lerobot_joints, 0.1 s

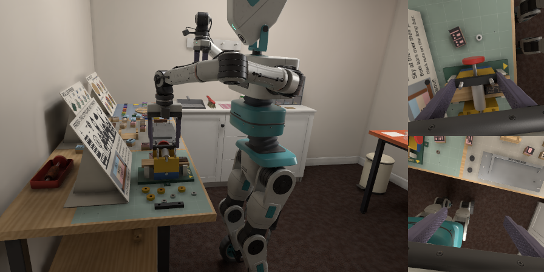R joints 138 56 -90 125 -44 106 -105, 262 -216 1196, 0 0 -100, 0 -100 0, 128. L joints 102 26 -108 90 101 -77 -33, 491 112 953, -1 0 -100, -100 7 1, 91. Torso joints 396. Base. Camera 655 1122 1327, -29 -91 -31, -96 29 5
{"right_j1.pos": 137.9, "right_j2.pos": 56.5, "right_j3.pos": -89.8, "right_j4.pos": 125.1, "right_j5.pos": -44.1, "right_j6.pos": 105.7, "right_j7.pos": -104.5, "right_grip.pos": 100, "left_j1.pos": 102.0, "left_j2.pos": 25.7, "left_j3.pos": -108.3, "left_j4.pos": 89.6, "left_j5.pos": 101.3, "left_j6.pos": -77.5, "left_j7.pos": -33.2, "left_grip.pos": 71, "t1.pos": 395.9, "forward.pos": 0.0, "left.pos": 0.0, "turn_left.pos": 0.0}

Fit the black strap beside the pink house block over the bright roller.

{"right_j1.pos": 137.8, "right_j2.pos": 56.5, "right_j3.pos": -89.8, "right_j4.pos": 125.1, "right_j5.pos": -44.1, "right_j6.pos": 105.7, "right_j7.pos": -104.5, "right_grip.pos": 100, "left_j1.pos": 101.5, "left_j2.pos": 25.6, "left_j3.pos": -108.5, "left_j4.pos": 89.6, "left_j5.pos": 101.0, "left_j6.pos": -77.1, "left_j7.pos": -33.1, "left_grip.pos": 83, "t1.pos": 395.9, "forward.pos": 0.0, "left.pos": 0.0, "turn_left.pos": 0.0}
